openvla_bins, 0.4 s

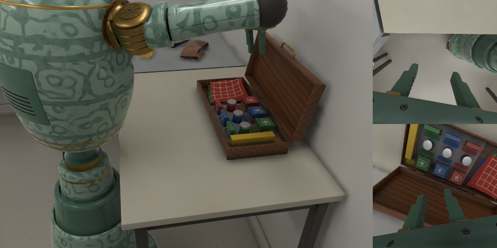R 234 -249 1142, 17 86 48, -68 -25 69, 33. L -356 -300 1387, -1 82 57, -4 57 -82, 60. Base. Camera 1537, 1 -83 -56

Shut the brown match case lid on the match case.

139 108 132 112 89 93 68 128 128 128 128 128 128 139 128 128 128
